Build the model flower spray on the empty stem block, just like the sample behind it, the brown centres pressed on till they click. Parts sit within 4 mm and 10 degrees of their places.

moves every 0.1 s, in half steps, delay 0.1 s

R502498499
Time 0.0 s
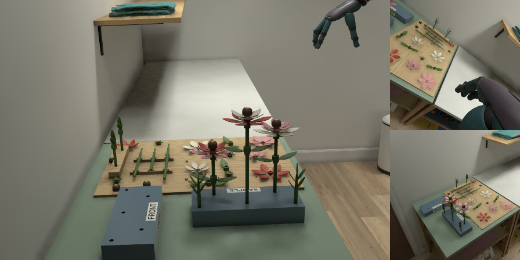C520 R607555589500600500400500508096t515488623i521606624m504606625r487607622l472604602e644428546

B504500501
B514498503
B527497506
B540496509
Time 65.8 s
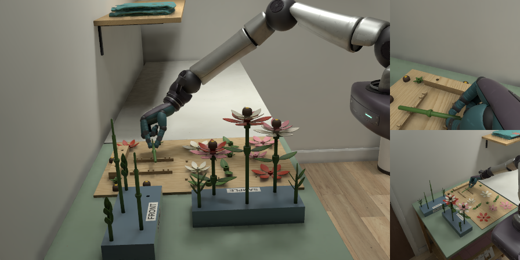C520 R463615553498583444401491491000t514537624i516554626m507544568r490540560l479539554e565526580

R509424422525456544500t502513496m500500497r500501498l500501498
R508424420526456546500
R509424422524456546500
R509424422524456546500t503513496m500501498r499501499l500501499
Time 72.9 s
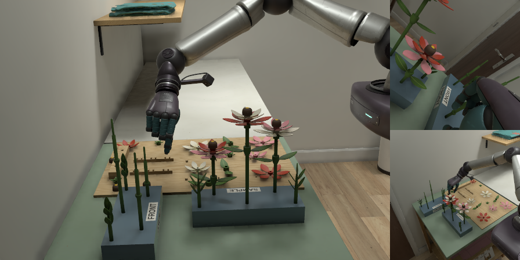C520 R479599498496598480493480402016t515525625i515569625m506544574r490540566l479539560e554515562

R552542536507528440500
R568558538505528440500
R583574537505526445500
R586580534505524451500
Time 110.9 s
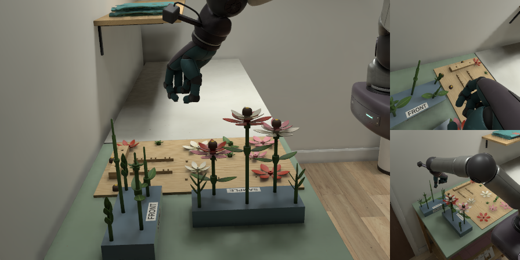C520 R494560470493598482444511582015t517526607i517568607m506543574r490541566l479539560e600481465

R596504628507514495500
R581530634509514495500
R564558634509516495500
R550578631509516495500
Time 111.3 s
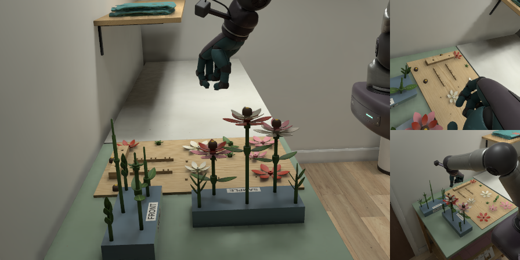C520 R508564492494599487451509587015t517526607i517568607m506543574r490541566l479539560e608474471

R537594625507516495500
R527602622507514495500
R525606621507514497500
R522606620507514497500
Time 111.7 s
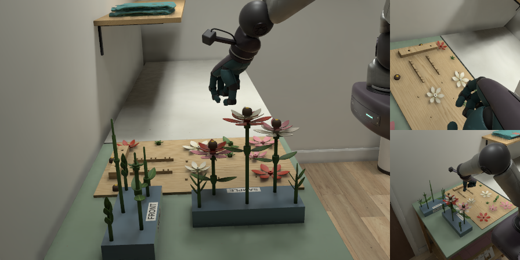C520 R514581514496600491459506591015t517526607i517568607m506543574r490541566l479539560e599478470

R522608620507516497500
R522608620507516495500
R522608620507514495500
R524608619507514495500
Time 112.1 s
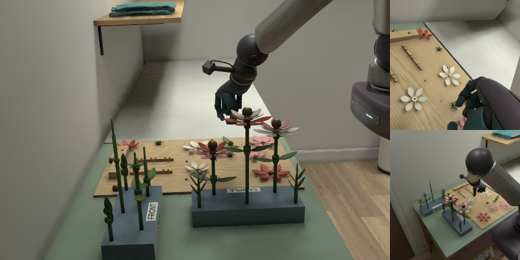C520 R517600534498600496467504594015t517526607i517568607m506543574r490541566l479539560e580488471

R522604614507514497500
R520596604507514497500
R515582578
R511564551502506499500
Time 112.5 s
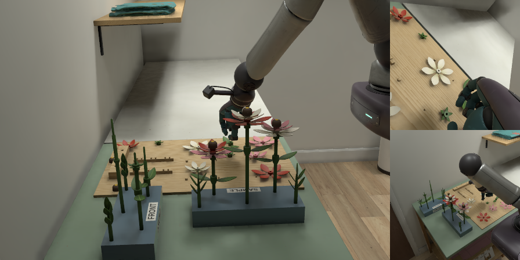C520 R520618552500600500475500597015t517526607i517568607m506543574r490541566l479539560e562500477

R507538525
R504518509
hold
hold
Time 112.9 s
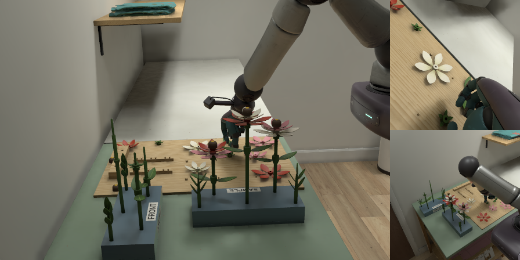C520 R521623555500600500476500597015t517526607i517568607m506543574r490541566l479539560e558504479

hold
R503514501
R503530501
R503540501
R501538502
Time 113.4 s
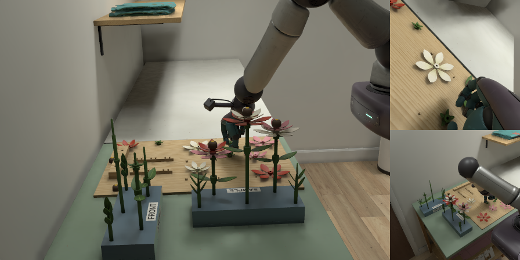C520 R521626555500600500476500597015t517526607i517568607m506543574r490541566l479539560e556508479

R500524500
hold
hold
R503500501
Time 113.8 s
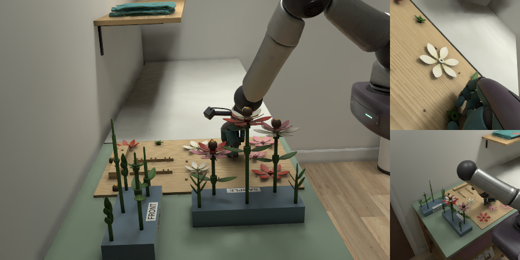C520 R521630555500600500476500597015t517526607i517568607m506543574r490541566l479539560e555510478

hold
Rt500505500i500495501
hold
hold
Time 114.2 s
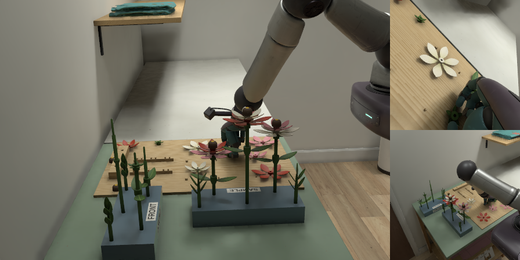C520 R521630555500600500476500597011t517528607i517566608m506543574r490541566l479539560e555511478

Ri501494500
Ri501494500
Rt501502499i501494499
Rt501503499i501494499
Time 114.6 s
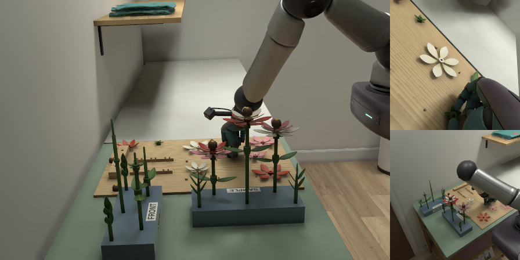C520 R521630555500600500476500597005t517531607i518559609m506543574r490541566l479539560e555510478

Rt500500499i500498499m500500499
R501498502t500500499m500500497r500500498l500500498
R501484502i500499498r500500497
R500464500t500503499i501497498m500500497l500500497
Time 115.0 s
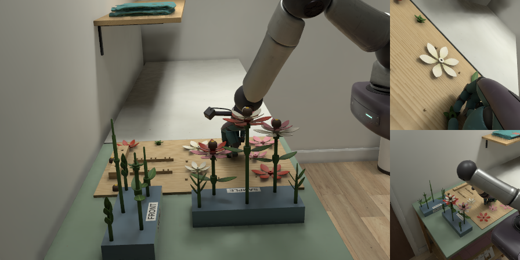C520 R521630555500600500476500597005t518531606i518558608m506543572r490541565l479539559e555510478

R490436495500498500500m500500498r500500498l500501498
R476414488500496500500
R455394477498494501500
R438382468498492501500
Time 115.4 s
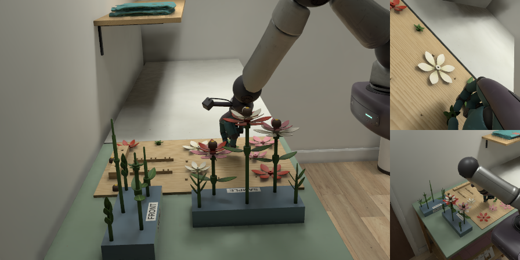C520 R518619554500600500475500597004t518532607i519558608m507544570r490541562l478540556e561500478

R427376461498490501500
R426376458498488501500
R423382450498486501500
R421390440496484501500
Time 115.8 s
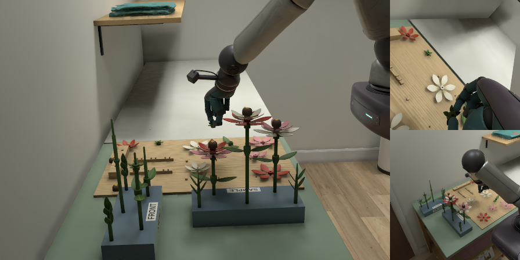C520 R506598547500600499469501595004t518532607i519558608m507544570r490541562l478540556e571490477

R420404424496482500500
R419422407494478500500
R420444391494474500500
R422464380494472502500
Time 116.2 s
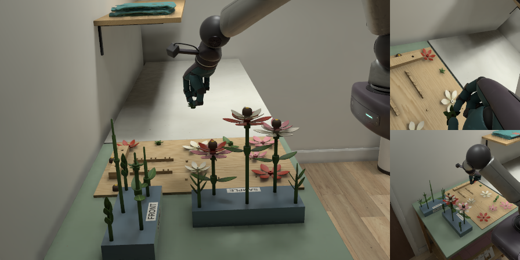C520 R492582533500600496458504591004t518532607i519558608m507544570r490541562l478540556e576486478

R428484373494472502500
R433502369494470500500
R436512366492470501500
R437516368492470501500
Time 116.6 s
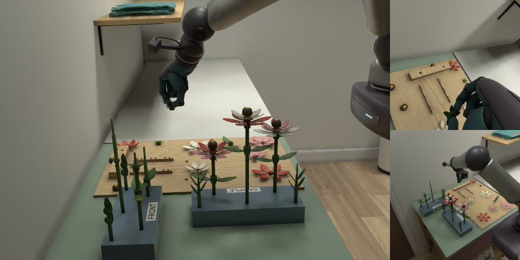C520 R479580510501600493443506582004t518532607i519558608m507544570r490541562l478540556e574489475

R441516373493472503500
R448516385494474502500
R462524416494480502500
R478530448496488501500
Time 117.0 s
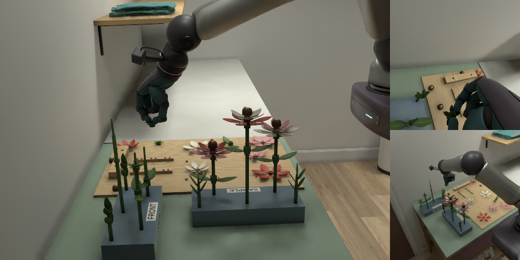C520 R469583488502599490430509571004t518532607i519558608m507544570r490541562l478540556e570495472

R490524480
hold
hold
hold
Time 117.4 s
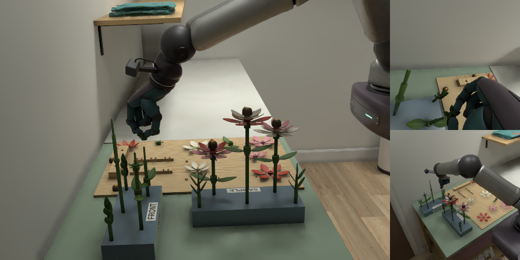C520 R466587483502599488428509569004t518532607i519558608m507544570r490541562l478540556e569497471

R503500503
R502502499496502500500
R501504497491506499500
R500506496487508499500
R500508496487510499500
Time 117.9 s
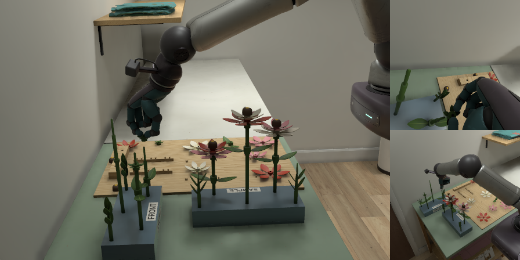C520 R466587483502599486429511570004t518532607i519558608m507544570r490541562l478540556e568497472

R502510495489508500500
R503512497
R502512499
R503512501498500501500
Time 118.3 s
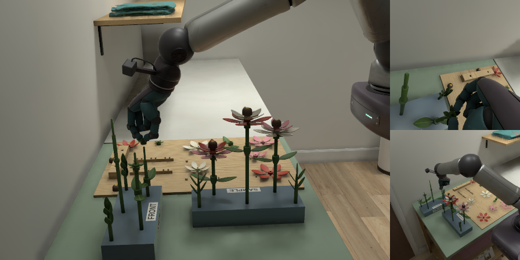C520 R466589482501598480432516572004t518532607i519558608m507544570r490541562l478540556e567497473

R501512504
R501512504
R501512504
R503512501
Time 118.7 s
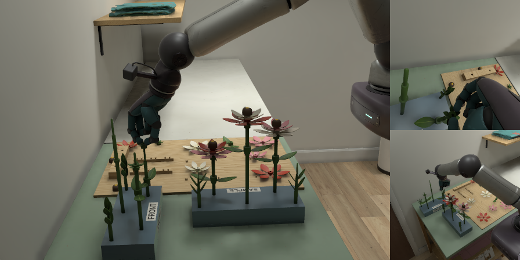C520 R466592482501598479432516572004t518532607i519558608m507544570r490541562l478540556e567498473

R503512501
R503512501
R501512502
R501512504
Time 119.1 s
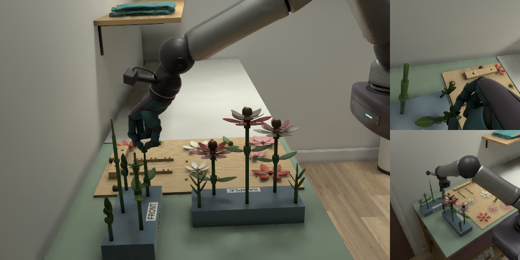C520 R466594482501598479432516572004t518532607i519558608m507544570r490541562l478540556e566499473

R501512504
R503512503
R503512501
R503512501
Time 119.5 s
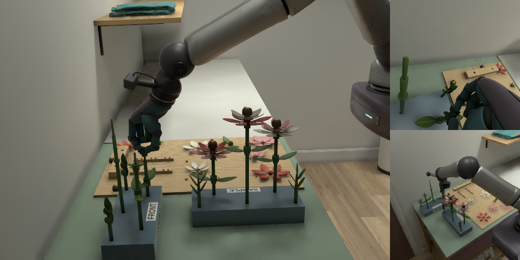C520 R466597482501598479432516572004t518532607i519558608m507544570r490541562l478540556e565500472

R501512502
R501512504
R501508504
hold
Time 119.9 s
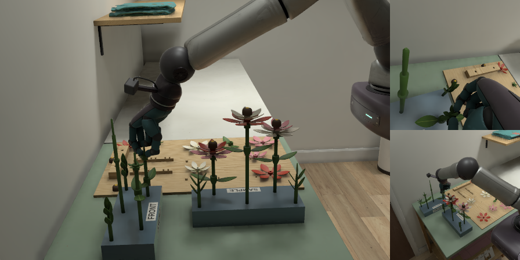C520 R466599482501598479432516572004t518532607i519558608m507544570r490541562l478540556e564502472

hold
hold
Rt499501499i500498499
Rt500500499i500499500
Rt500498500i500502500
